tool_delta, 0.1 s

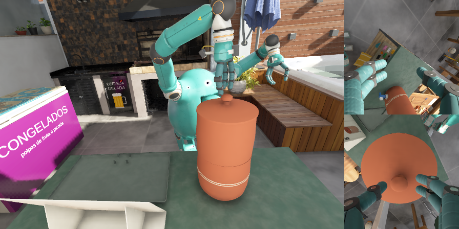R 163 186 557, 6 100 -3, 55 -1 84, 51, tips 0 -35 146, 12 33 147, -12 33 147. L 592 303 962, 8 88 -47, 52 -44 -73, 53, tips 0 36 146, 12 -35 147, -12 -34 146. Base. Camera 639, -4 44 90, 100 8 0

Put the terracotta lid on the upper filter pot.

R538519489503500510513t500490500i500510500m500510500 L500500500500500500501t500499500i500500500m500500500 B500500500
